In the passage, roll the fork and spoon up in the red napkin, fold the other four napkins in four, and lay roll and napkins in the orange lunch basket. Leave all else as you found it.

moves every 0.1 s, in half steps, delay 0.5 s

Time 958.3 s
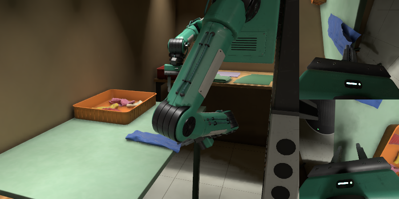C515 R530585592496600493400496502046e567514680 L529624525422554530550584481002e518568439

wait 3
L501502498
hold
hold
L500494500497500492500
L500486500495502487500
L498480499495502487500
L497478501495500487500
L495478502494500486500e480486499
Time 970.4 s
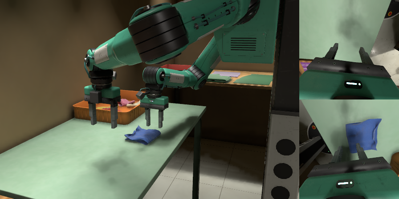C515 R505610541500600500410500544046e558571615 L463585476500600500590499456070e507508398

R502504501
R501514503501500503500
R501524503502502505500
R501532503501502507500
R501534503502500505500
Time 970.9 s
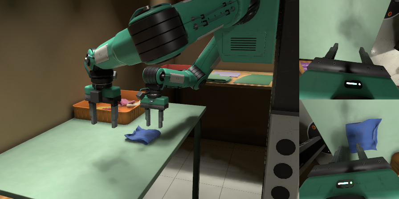C515 R505610541500600500410500544046e558571615 L463585476500600500590499456070e506508398

R501534503502500505500
R502532501
R502530501
R502522501
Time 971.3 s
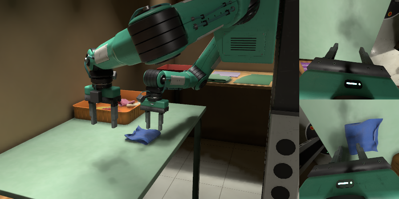C515 R505614541498600501411498545046e559571615 L463585476500600500590499456070e506508398

R504510502
hold
hold
R502498501
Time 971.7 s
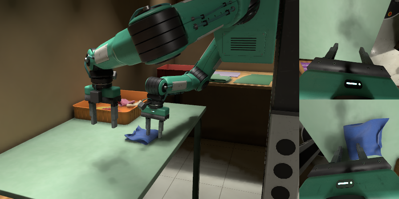C515 R504621541495600502411495545046e561573615 L463585476500600500590499456070e506508398

hold
hold
R503498504
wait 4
R502500501
